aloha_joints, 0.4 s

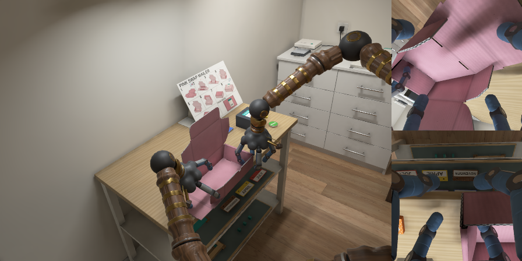R joints 35 107 -119 100 97 -59 17, 716 -191 836, 9 -5 -100, 72 69 3, 80, tips 0 -46 179, 46 0 179, 2 54 181, -46 0 179. L joints 37 59 -62 82 81 -89 -52, 784 113 867, 2 -56 -83, -3 83 -56, 151, tips 0 84 179, 87 0 179, 0 -86 179, -87 0 179. Torso joints 230. Base. Camera 172 698 1683, 60 -59 -54, -74 -67 -10
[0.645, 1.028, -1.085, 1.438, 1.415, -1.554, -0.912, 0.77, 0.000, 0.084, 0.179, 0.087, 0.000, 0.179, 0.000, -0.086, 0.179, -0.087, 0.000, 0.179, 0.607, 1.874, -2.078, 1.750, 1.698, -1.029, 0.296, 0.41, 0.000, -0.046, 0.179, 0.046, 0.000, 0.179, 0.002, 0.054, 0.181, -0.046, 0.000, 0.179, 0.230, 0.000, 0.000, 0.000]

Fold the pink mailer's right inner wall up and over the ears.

[0.651, 1.015, -1.080, 1.432, 1.422, -1.547, -0.927, 0.83, 0.000, 0.095, 0.178, 0.087, 0.000, 0.178, 0.000, -0.087, 0.179, -0.086, 0.000, 0.179, 0.621, 1.881, -2.073, 1.751, 1.705, -1.039, 0.292, 0.30, 0.000, -0.046, 0.179, 0.046, 0.000, 0.178, -0.005, 0.039, 0.177, -0.046, 0.000, 0.179, 0.230, 0.000, 0.000, 0.000]
